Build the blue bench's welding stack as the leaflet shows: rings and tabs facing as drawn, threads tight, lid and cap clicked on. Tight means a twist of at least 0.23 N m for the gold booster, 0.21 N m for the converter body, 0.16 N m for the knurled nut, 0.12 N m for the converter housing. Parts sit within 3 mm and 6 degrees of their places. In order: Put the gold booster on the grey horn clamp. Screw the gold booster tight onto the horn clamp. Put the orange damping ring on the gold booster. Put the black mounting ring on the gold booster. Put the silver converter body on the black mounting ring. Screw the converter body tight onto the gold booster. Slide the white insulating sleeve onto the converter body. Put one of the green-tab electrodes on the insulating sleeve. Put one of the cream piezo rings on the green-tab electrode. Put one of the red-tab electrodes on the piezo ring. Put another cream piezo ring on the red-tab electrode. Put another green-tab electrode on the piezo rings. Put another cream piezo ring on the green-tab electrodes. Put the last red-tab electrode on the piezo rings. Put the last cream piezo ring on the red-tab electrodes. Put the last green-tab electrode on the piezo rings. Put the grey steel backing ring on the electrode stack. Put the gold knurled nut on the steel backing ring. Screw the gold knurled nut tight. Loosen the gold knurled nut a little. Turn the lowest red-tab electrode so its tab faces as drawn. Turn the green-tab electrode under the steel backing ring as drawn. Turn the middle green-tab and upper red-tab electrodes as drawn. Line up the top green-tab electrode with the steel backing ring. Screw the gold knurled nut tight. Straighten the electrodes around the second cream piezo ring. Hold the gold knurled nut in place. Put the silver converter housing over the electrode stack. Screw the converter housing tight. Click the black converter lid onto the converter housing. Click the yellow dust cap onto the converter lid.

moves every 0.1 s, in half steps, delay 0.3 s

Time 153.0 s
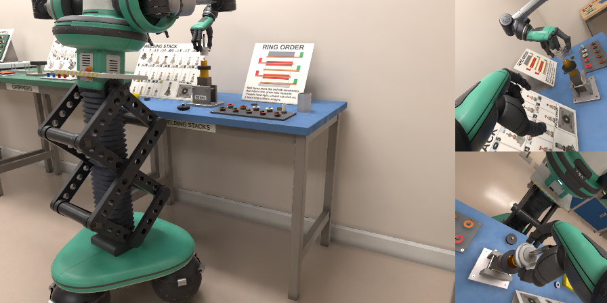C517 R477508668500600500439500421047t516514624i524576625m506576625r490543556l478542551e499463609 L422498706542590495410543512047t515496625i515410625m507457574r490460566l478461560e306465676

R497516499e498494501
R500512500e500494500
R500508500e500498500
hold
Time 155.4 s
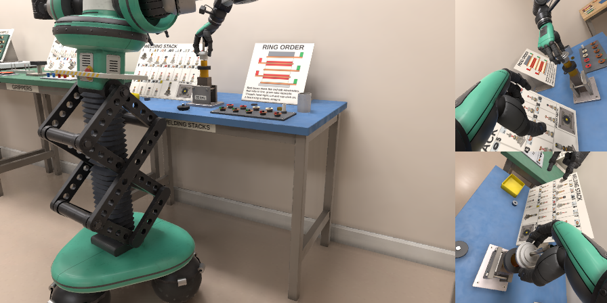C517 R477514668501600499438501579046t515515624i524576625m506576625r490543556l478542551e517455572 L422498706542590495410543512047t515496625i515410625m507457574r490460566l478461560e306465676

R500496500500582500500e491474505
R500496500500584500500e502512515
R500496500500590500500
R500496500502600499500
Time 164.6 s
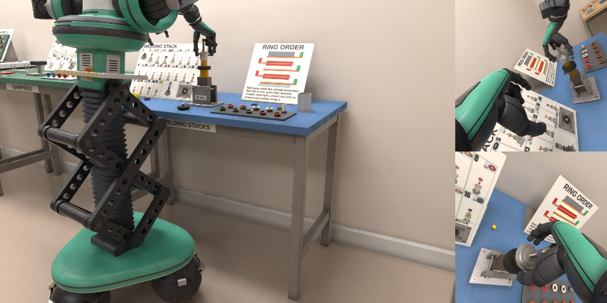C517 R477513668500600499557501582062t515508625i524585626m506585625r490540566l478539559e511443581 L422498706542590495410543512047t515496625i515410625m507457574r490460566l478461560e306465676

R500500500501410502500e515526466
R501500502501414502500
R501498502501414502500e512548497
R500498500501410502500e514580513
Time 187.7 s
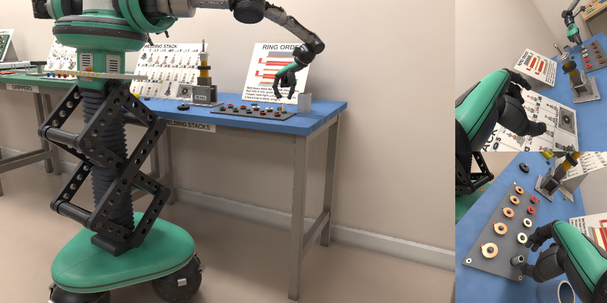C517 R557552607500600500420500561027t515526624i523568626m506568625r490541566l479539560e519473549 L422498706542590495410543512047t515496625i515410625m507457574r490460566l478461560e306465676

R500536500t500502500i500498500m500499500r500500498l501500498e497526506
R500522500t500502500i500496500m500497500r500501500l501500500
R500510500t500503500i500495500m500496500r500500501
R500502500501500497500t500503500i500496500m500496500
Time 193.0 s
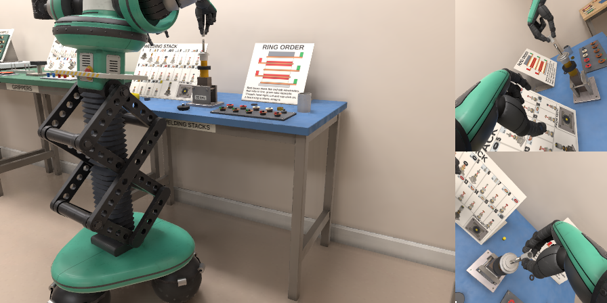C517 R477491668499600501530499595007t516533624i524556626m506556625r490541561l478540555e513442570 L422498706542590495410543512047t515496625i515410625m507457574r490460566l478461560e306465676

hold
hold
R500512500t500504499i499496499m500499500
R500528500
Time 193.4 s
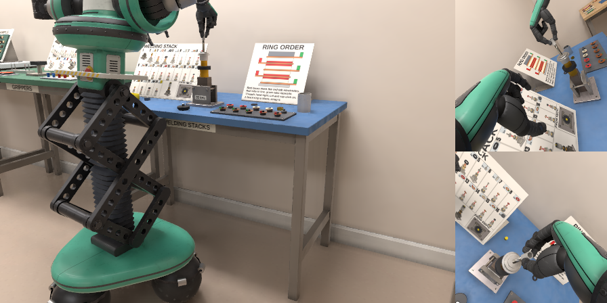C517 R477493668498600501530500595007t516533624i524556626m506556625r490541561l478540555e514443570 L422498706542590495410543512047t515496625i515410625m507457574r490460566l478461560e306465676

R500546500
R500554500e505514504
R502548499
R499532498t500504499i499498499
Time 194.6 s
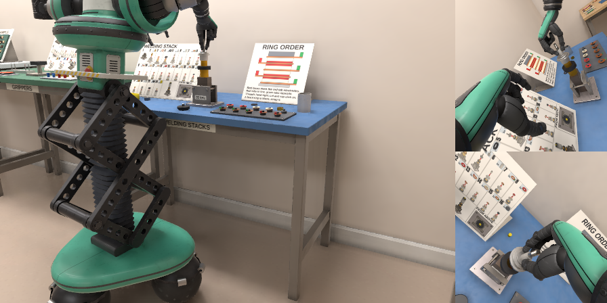C517 R477506668498600501530500595013t515530625i524558626m507558626r490541561l478540555e515447571 L422498706542590495410543512047t515496625i515410625m507457574r490460566l478461560e306465676

Rt500501500i500502499r500499503l501499503
Rl500500502
Rr500500502
Rl500500501
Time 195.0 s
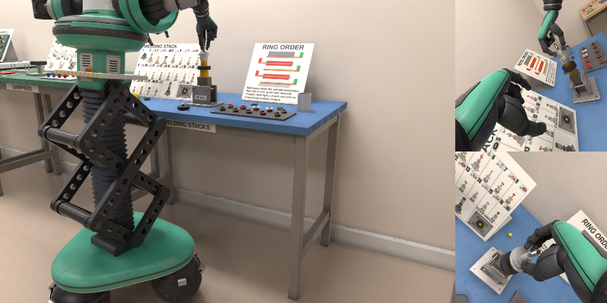C517 R477506668498600501530500595022t515528624i524565626m507565626r491540564l479539558e515447571 L422498706542590495410543512047t515496625i515410625m507457574r490460566l478461560e306465676

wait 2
R500484500
R500466500
R500446500
R500436500
R500440500e493476492
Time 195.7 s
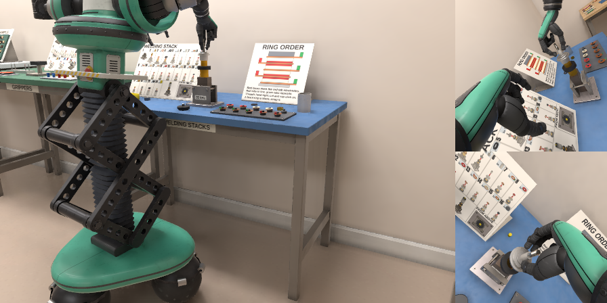C517 R477504668498600501530500595022t515528625i524565625m507565626r491540566l479539559e515446571 L422498706542591495410543512047t515496625i515410625m507457574r490460566l478461560e306465676

R500454500
R499474498
hold
hold
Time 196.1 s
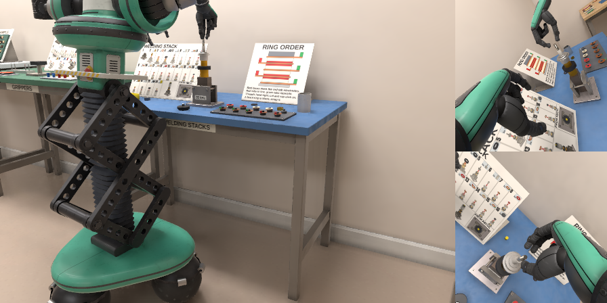C517 R477494668498600501530500595022t515528625i524565625m507565626r491540566l479539559e514443570 L422498706542590495410543512047t515496625i515410625m507457574r490460566l478461560e306465676

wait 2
R500500500
Rt500496501i499506502m499496497
Rt499484502i497519503m499484485
Rt500470501i496530501m499479468
Rt500466498i494531497m500485458
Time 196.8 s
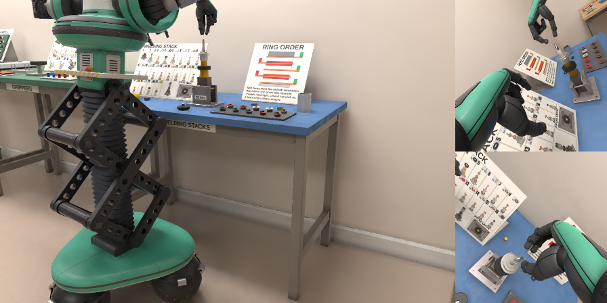C517 R477490668498600501530500595022t515528625i524565625m506565625r491540566l479539559e513441570 L422498706542590495410543512047t515496625i515410625m507457574r490460566l478461560e306465676

Rt501476496i494521495
Rm501499486
Rm500500495
Ri499503499m500501496
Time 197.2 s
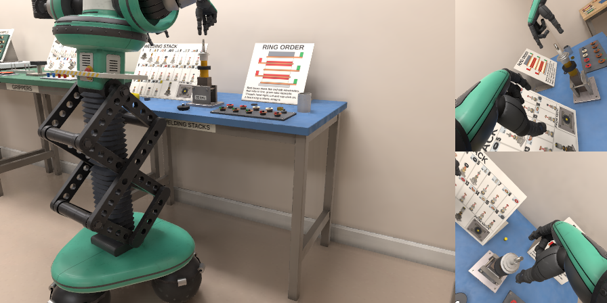C517 R477491668498600501530500595061t515495625i519600626m505543585r491540566l479539559e513441570 L422498706542590495410543512047t515496625i515410625m507457574r490460566l478461560e306465676

hold
Rt500502501i500499500
R507506496t500511501i500492501
R517518490500498500500t500515501i500488501
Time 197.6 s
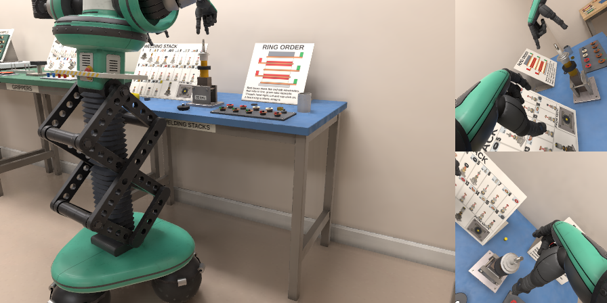C517 R477491668498600501530500595070t515488623i516603625m506543576r491540566l479539559e513441570 L422498706542590495410543512047t515496625i515410625m507457574r490460566l478461560e306465676

R535540477501494502500t500513498i500486495
R552564463502492503500t500510493i500488490
R562584448500488504500t500512485i500488483
R561594437500484504500t500510485i500491487e515560413
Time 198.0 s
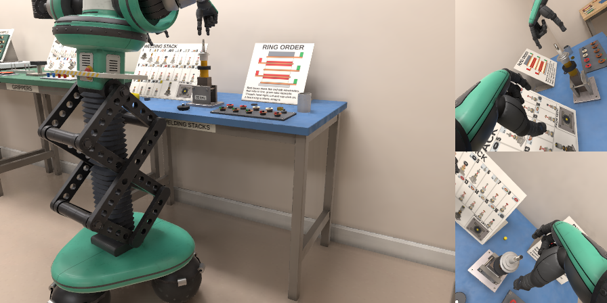C517 R479493667498600501529500596053t516501624i515593625m506544574r491540566l479539559e515444566 L422498706542590495410543512047t515496625i515410625m507457574r490460566l478461560e306465676

R553598432501482506500t500504491i501497493e505556409
R544600428501482506500t500500498i500501500e497554411
R536602426501482506500t500506498i500496499m500500498r500500499l500500499e490552415
R528602424501482506500t500502498i500498500m500499500r499500500l501500500
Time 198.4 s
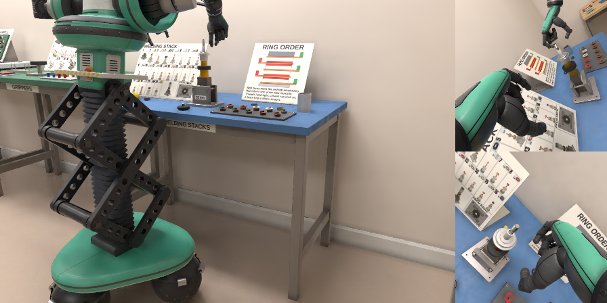C517 R491511656495600501520500598030t516515609i516577608m506544574r491540566l479539559e518457549 L422498706542590495410543512047t515496625i515410625m507457574r490460566l478461560e306465676

R520602422501482506500t500504498i500496498m500500499r500500499
R512604421500482504500t500499499i500501500m500500501r500500501l500500501
R504602426500486504500t500499500
R499598434500488504500
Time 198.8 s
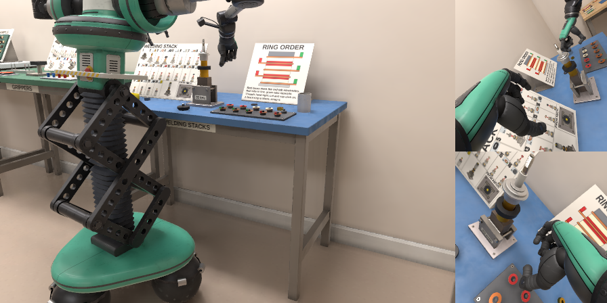C517 R498529643491600501509500600026t516518607i516575607m506544573r490540566l479539559e517465536 L422498706542590495410543512047t515496625i515410625m507457574r490460566l478461560e306465676

R496580454499492503500
R497556474
R498532489
hold
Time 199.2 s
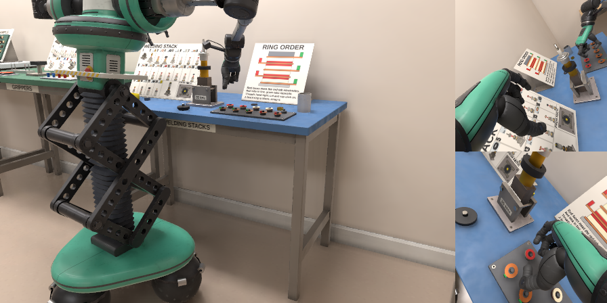C517 R499553626487599500497499600027t516518606i516576607m506544574r490540566l479539560e512472525 L422498706542590495410543512047t515496625i515410625m507457574r490460566l478461560e306465676

hold
hold
R498508501500498500500t500503500i500497500
R498520501t501505500i501495500
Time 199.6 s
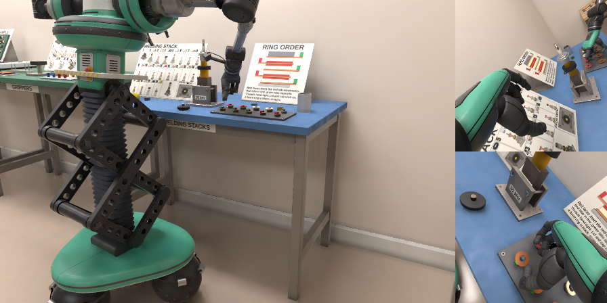C517 R498559624487599500496500600027t516518606i516576607m506544574r490540566l479539560e512472525 L422498706542590495410543512047t515496625i515410625m507457574r490460566l478461560e306465676

R499536498
R502542499t500500499i500499500r500500499
R500534500t500502499i500498499m500500497r500500497l500500498
R500522500t500501500i500497500m501500500r499500500l501500500
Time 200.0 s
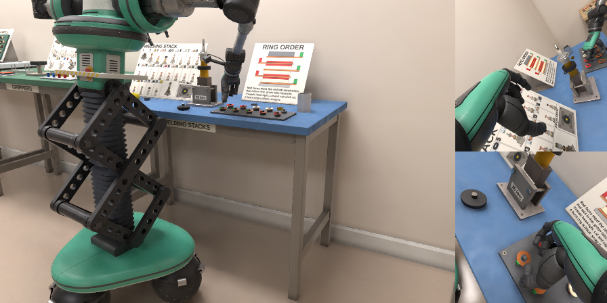C517 R498562624487599500495500600021t517522606i517572607m506544574r490540566l479539560e513473527 L422498706542590495410543512047t515496625i515410625m507457574r490460566l478461560e306465676

Rt500502501i500496501m500500501r500500501
Rt500504501i500496501l500500501
Rt501504500i501495500
R500500500t501504500i501495500
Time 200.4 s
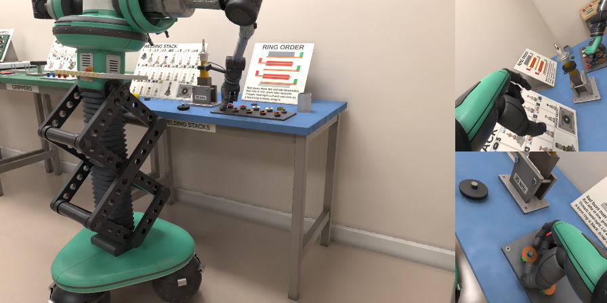C517 R498568624487599500495500600018t517523606i517569607m506544574r490540566l479539560e514474530 L422498706542591495410543512047t515496625i515410625m507457574r490460566l478461560e306465676

Rt500500499i500499499
Rt500503498i500497498m500500497r500500498l500500498
Rr500500497l501500497
Rt500504499i501496499m500500497r500500497
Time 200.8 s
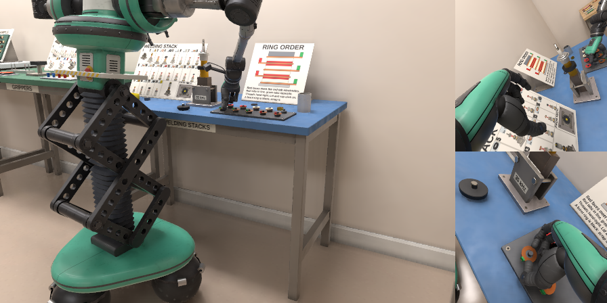C517 R498568624487599500495500600015t517525607i518566608m506544574r490540566l478539560e514474530 L422498706542590495410543512047t515496625i515410625m507457574r490460566l478461560e306465676

Rm500500497r500500497l501501497
Rm500500497r500500497
Rm500500497r500500497l500500498
Rm500500497r500500497l500500498
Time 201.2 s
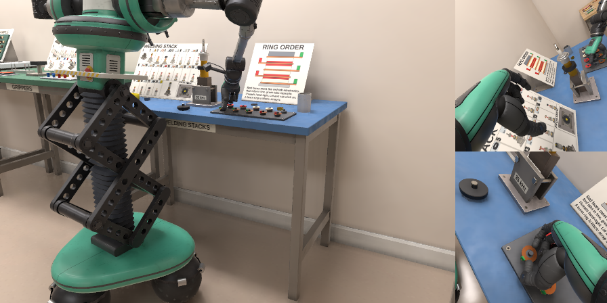C517 R498568624487599500495500600014t517526607i518566607m506544570r490540563l479539557e514474530 L422498706542590495410543512047t515496625i515410625m507457574r490460566l478461560e306465676

R500500500
R500492500m500500497r499501498l500501498
R500482500
R501458502
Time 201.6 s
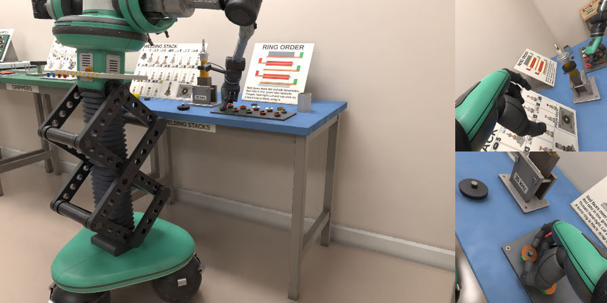C517 R498568624487599500495500600014t517526607i518566607m506544567r491540559l479540554e514474530 L422498706542590495410543512047t515496625i515410625m507457574r490460566l478461560e306465676

R499434503500496500500m500501500r500502499l500501499
R494402510500480500500
R490378522498460501500
R483366535498440501500
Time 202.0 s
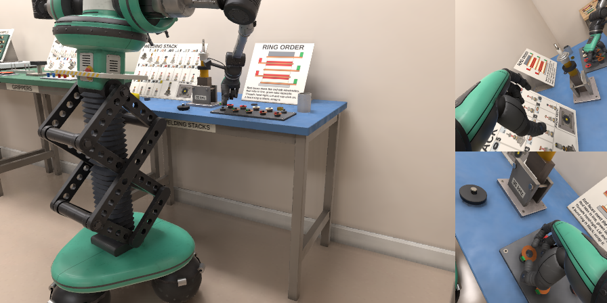C517 R498560624487599500495500600014t517526607i518567608m506544565r490541558l478541552e513473526 L422498706542590495410543512047t515496625i515410625m507457574r490460566l478461560e306465676

R477366548498426501500
R470370561498416501500
R466374573499408503500
R459382581499406503500
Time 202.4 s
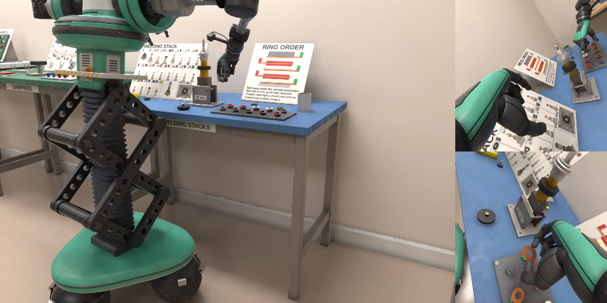C517 R495534630489599494459500591014t517526607i518566608m506545565r490542557l478542552e515469530 L422498706542590495410543512047t515496625i515410625m507457574r490460566l478461560e306465676

R454388589499408503500e505458673
R451396595500412500500e482456681
R450406598500420500500e460462678
R451432595500436500500e444474659
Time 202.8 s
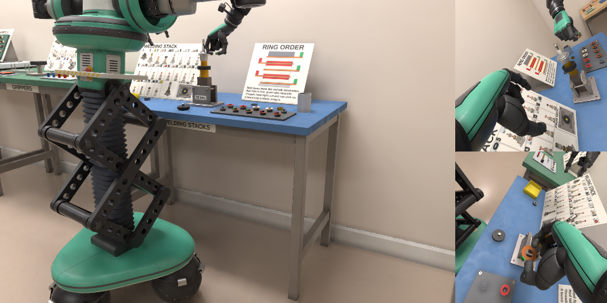C517 R488510645494599488412500548014t517526607i518566608m506545565r490542557l478542552e519461560 L422498706542591495410542512047t515496625i515410625m507457574r490460566l478461560e306465676

R455458586500452500500e436482634
R469494559499472498500
R485520530499486498500
R498522508
